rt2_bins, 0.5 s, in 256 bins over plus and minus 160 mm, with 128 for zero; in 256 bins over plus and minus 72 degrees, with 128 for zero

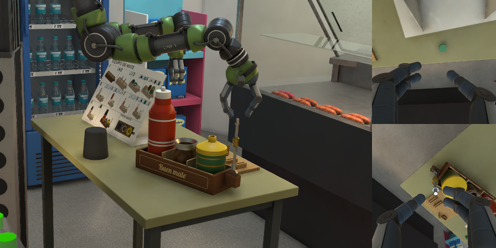R 617 -391 255, 3 11 -99, -99 15 -1, 32, tips 0 -25 145, 12 24 146, -12 24 146. L 501 272 206, 1 -2 -100, -23 97 -2, 46, tips 0 32 145, 12 -31 146, -12 -31 146. Base. Camera 247 -1935 666, 13 95 -28, 99 -13 5

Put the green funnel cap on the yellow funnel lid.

0 128 128 128 128 128 128 191 128 128 128 128 128 128 128 128 128 125 140 77 128 128 162 162 128 128 128 128 128 128 128 128 128 128 128 128
